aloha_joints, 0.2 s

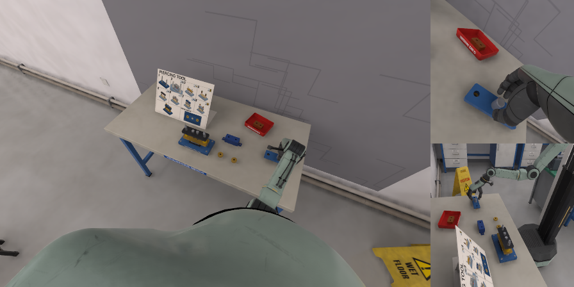R joints 6 25 69 7 -58 -12, 747 -29 862, 0 0 -100, 100 7 0, 38, tips 19 28 149, 31 85 150, 8 85 150, -13 49 80. Torso joints 742. Base. Camera 94 36 1713, 51 29 -81, 49 -87 0
[0.103, 0.435, 1.211, 0.119, -1.008, -0.201, 0.33, 0.019, 0.028, 0.149, 0.031, 0.085, 0.150, 0.008, 0.085, 0.150, -0.013, 0.049, 0.080, 0.742, 0.000, 0.000, 0.000]

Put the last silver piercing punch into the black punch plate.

[0.093, 0.431, 1.311, 0.106, -1.104, -0.178, 0.33, 0.019, 0.028, 0.149, 0.031, 0.085, 0.150, 0.008, 0.085, 0.150, -0.013, 0.049, 0.079, 0.742, 0.000, 0.000, 0.000]
